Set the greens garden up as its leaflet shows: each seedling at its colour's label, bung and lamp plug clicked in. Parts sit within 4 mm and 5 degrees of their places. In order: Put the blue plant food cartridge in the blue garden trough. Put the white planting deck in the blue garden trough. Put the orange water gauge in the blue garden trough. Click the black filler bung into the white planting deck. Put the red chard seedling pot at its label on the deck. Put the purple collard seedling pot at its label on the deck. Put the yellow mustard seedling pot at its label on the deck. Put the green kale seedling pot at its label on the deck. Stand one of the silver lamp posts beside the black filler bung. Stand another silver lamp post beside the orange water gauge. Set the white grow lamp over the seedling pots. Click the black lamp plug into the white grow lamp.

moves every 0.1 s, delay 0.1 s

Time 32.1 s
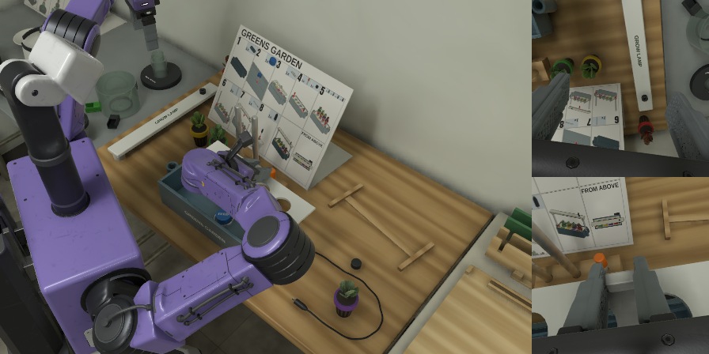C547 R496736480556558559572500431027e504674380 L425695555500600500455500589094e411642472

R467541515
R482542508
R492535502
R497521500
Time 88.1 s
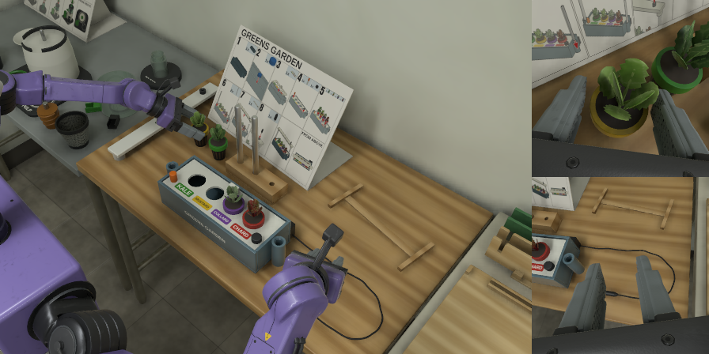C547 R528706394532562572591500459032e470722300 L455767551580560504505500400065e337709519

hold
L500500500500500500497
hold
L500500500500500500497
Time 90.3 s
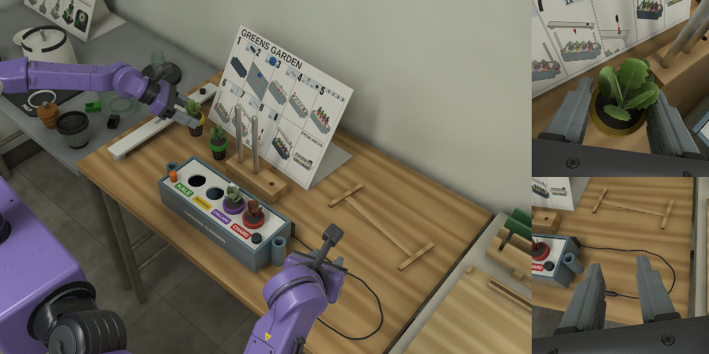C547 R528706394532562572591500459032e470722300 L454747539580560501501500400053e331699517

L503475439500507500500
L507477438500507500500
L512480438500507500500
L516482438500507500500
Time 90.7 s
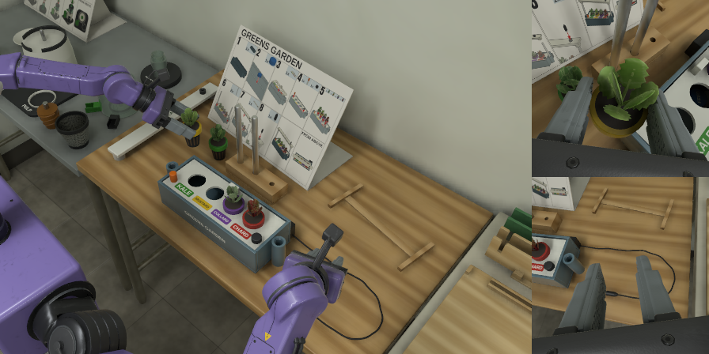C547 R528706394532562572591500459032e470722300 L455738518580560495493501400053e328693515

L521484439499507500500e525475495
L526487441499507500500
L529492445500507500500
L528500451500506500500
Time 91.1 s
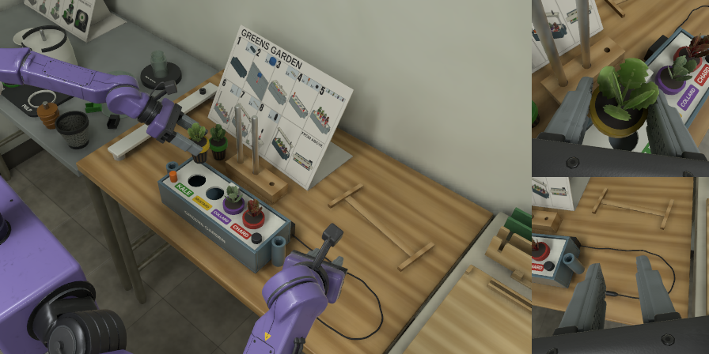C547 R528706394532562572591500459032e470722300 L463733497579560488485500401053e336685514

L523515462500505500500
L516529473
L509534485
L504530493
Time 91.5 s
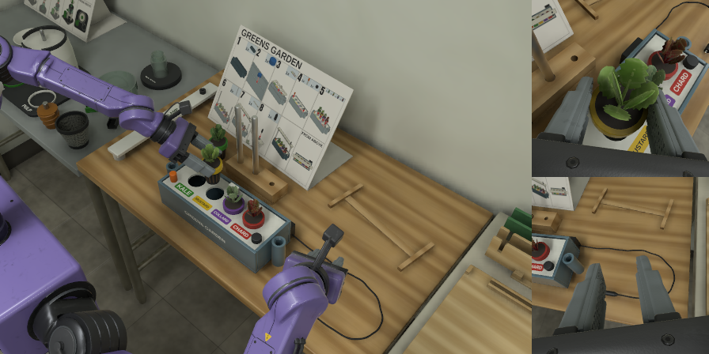C547 R528706394532562572591500459032e470722300 L470739484578560484480500402053e348680512

L501519498500501500500
hold
hold
L499500500
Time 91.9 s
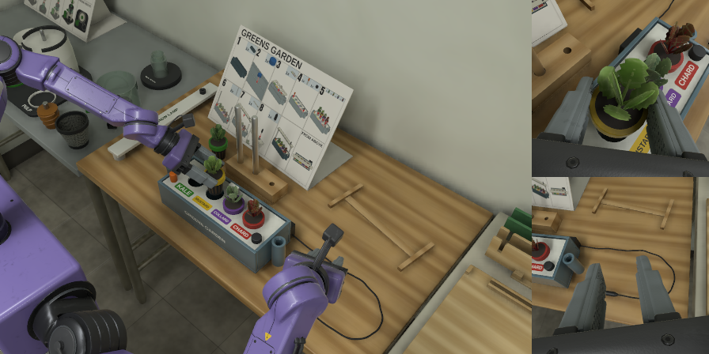C547 R528706394532562572591500459032e470722300 L471745483578560484479500402053e352681511

hold
L499500500
L499504499499500499500
L498509498499499499500
L498517498
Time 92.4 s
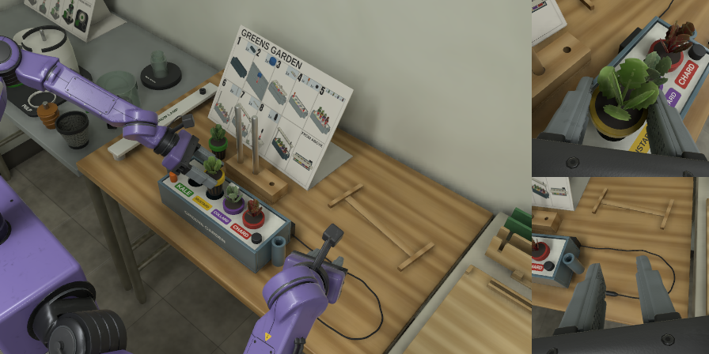C547 R528706394532562572591500459032e470722300 L471746483579560483479500402053e352682512

L499522499
L500525500
L500525500
L500520500
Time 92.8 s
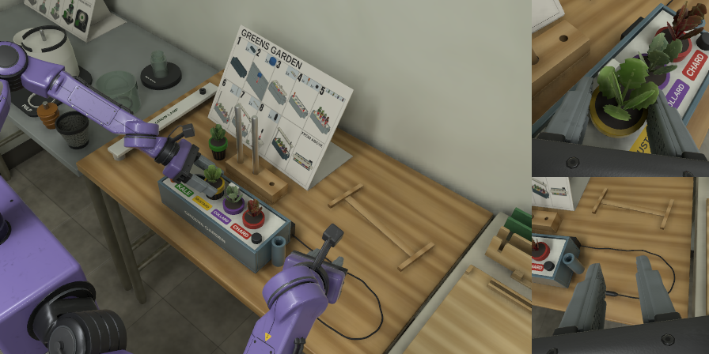C547 R528706394532562572591500459032e470722300 L471753483579559484480500402053e353686513

L499514500
L500507500
hold
L500501500
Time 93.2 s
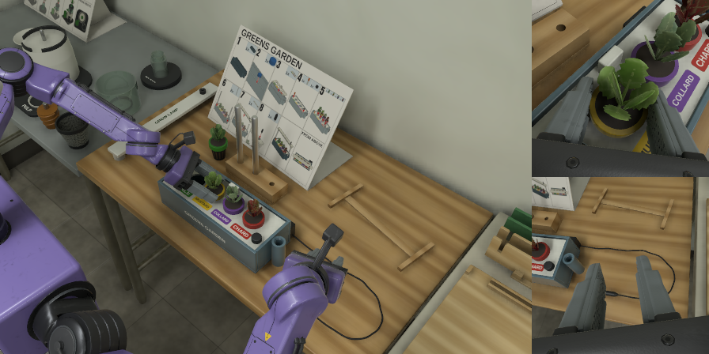C547 R528706394532562572591500459032e470722300 L471758483579559484480500402053e354692515

hold
hold
L500501500500500500508
hold
hold
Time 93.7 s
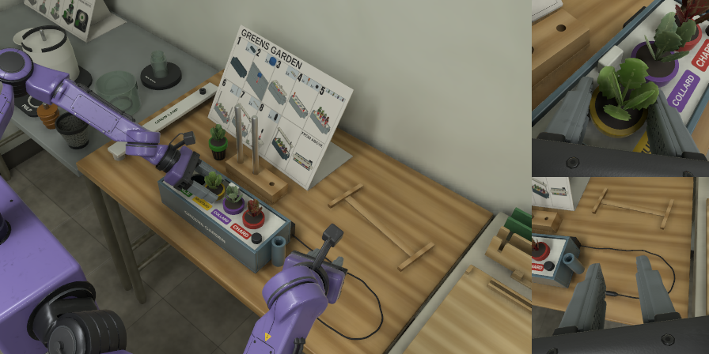C547 R528706394532562572591500459032e470722300 L471758483579559484480500402061e354692515

hold
L498500501
L489496502
L479491504
L469484506
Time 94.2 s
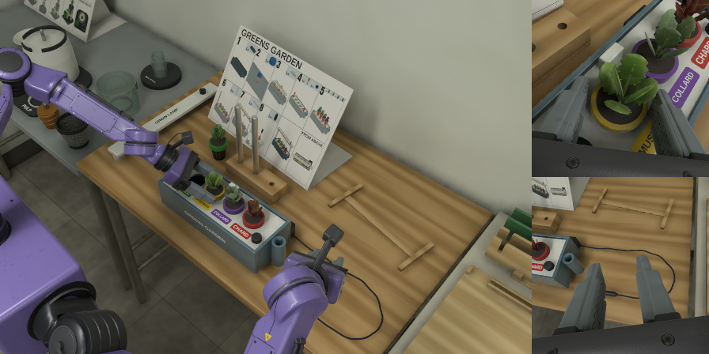C547 R528707394532562572591500459032e470722300 L469758483579559484480500402061e353692515

L463481510500500500503
L467481518500499500500
L476482527500497501500
L492485542500494501500
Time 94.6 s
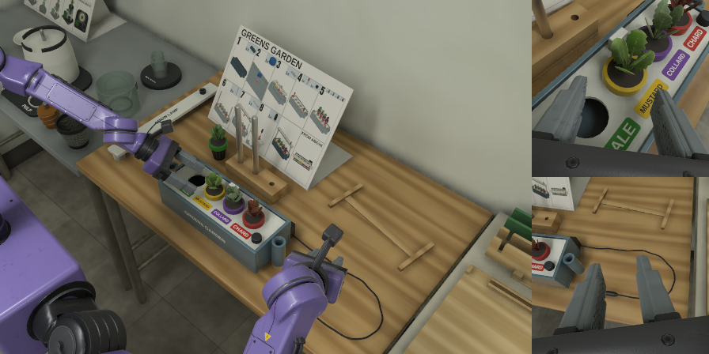C547 R528706394532562572591500460032e470722300 L457751488579559485481500402064e340686514

L505487555500492501506
L513488563500491500500
L515489567500490500503
L515488568500490500500
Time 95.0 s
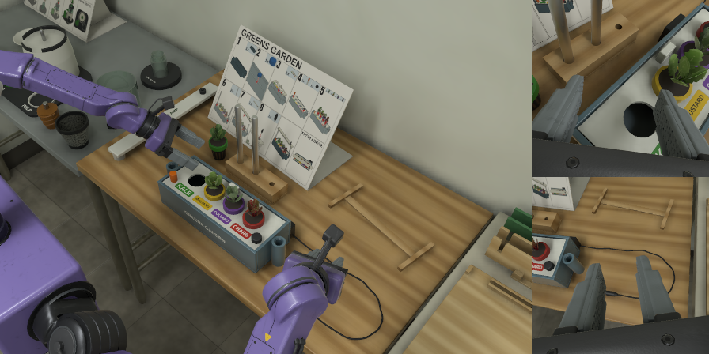C547 R528706394532562572591500459032e470722300 L458747506580560492490500401073e336684513

L515489567500490500503
L514492561500491500500
L512498552501492500500
L508507537501494500500
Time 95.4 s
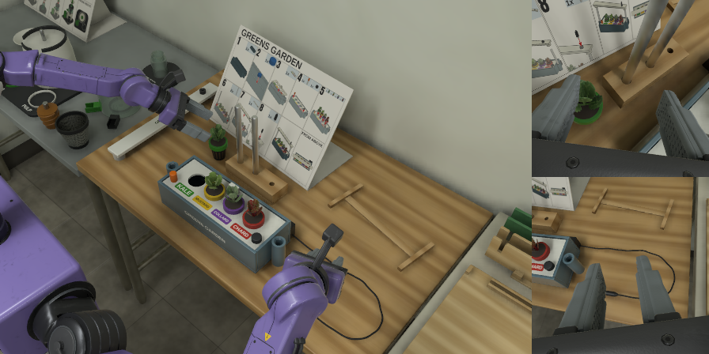C547 R528706394532562572591500459032e470722300 L463743529580560501501499400076e338690515

L505515522
L502514510
hold
hold
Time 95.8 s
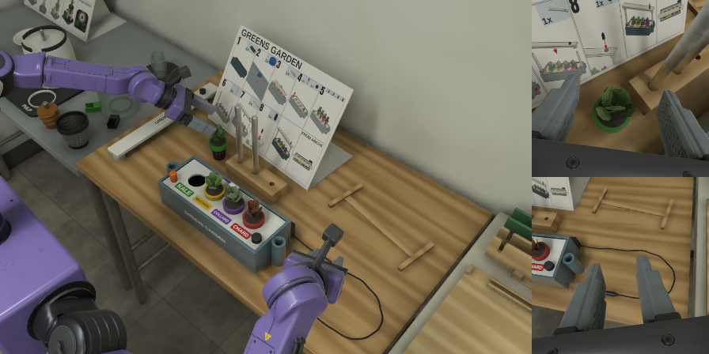C547 R528706394532562572591500459032e470722300 L465748536580560504505500400076e342693517

hold
L502510500
L505521500500499500500
L507532500
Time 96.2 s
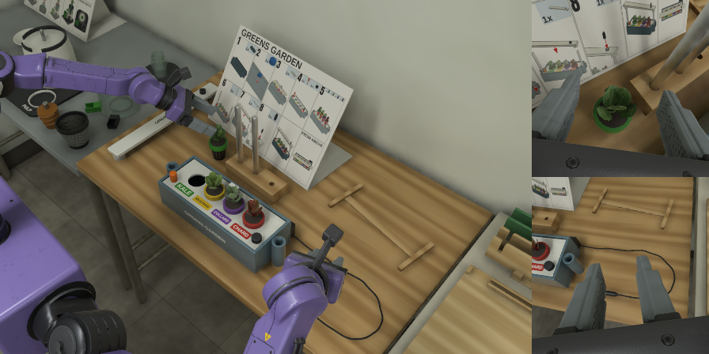C547 R528706394532562572591500459032e470722300 L466749536580560504505500400076e342694517

L508536501500499500497
L506535500
L505530500
L504523500500500500497
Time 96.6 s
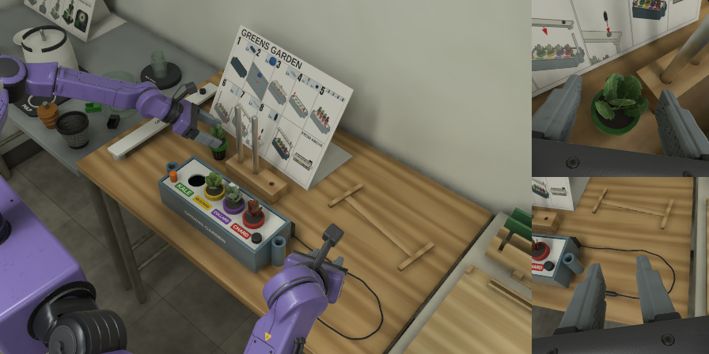C547 R528706394532562572591500459032e470722300 L468761537580560505506500400073e347698517

L503517500
L501509501500500500497
L500504500
L500501500500500500497
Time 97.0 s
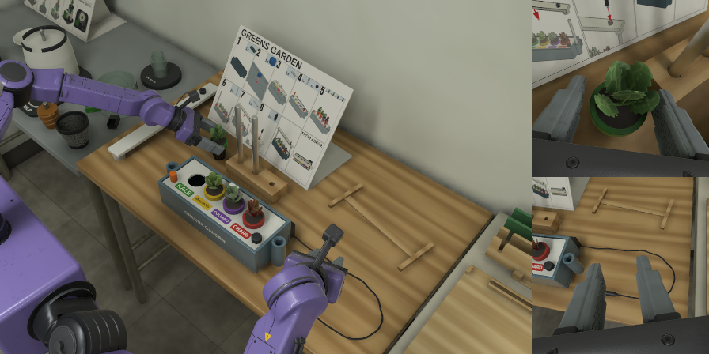C547 R528706394532562572591500459032e470722300 L469767537580560505506500400067e349702518

hold
L500500500500500500497
hold
L500500500500500500497
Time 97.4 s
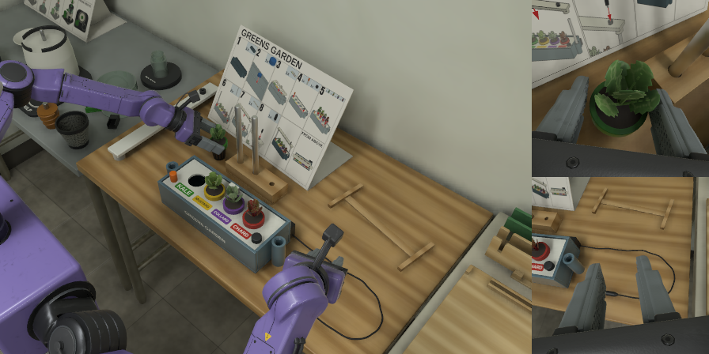C547 R528706394532562572591500459032e470722300 L469767537580560505506500400061e349702518

hold
L500500500500500500497
hold
L500500500500500500497
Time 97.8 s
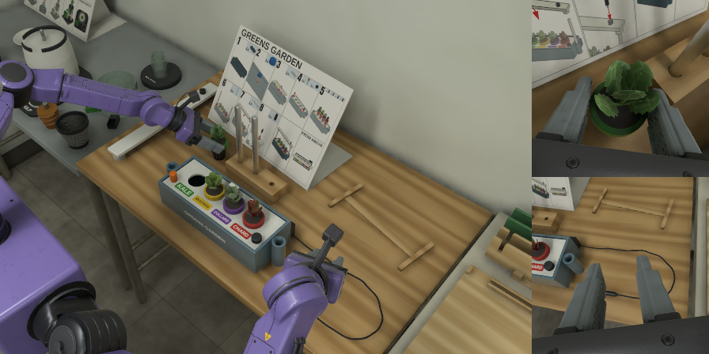C547 R528706394532562572591500459032e470722300 L469767537580560505506500400055e349702518

hold
L499500500500500500497
hold
hold
L500500500500500500497
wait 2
L500488500
L500474498e496484498
L498457493500501500500e491476497
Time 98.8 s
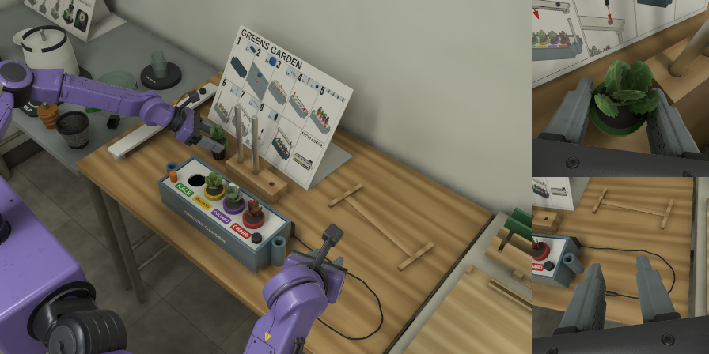C547 R528706394532562572591500459032e470722300 L469766537580560505506500400053e349702518

L496447485500503500500e487471495
L493446471500506500500e482471494
L489452458500508500500e479472493
L486463446500510500500e478478494
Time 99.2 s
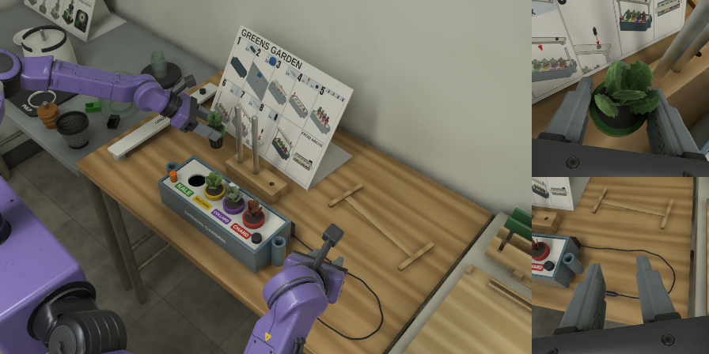C547 R528707394532562572591500459032e470722300 L468750532580560503503500400053e345693516

L484474439500511500500
L483483434500512500500
L484489435500512500500
L486498443500510500500
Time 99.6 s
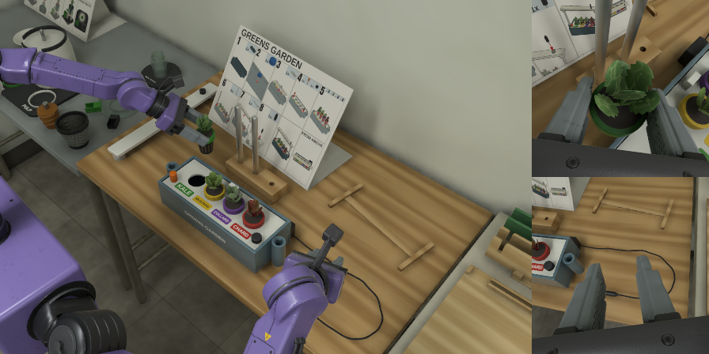C547 R528706394532562572591500460032e470721300 L463740512580560493491500400053e338685514

L488507454499508500500
L492517470499506500500
L496522484
L498518494
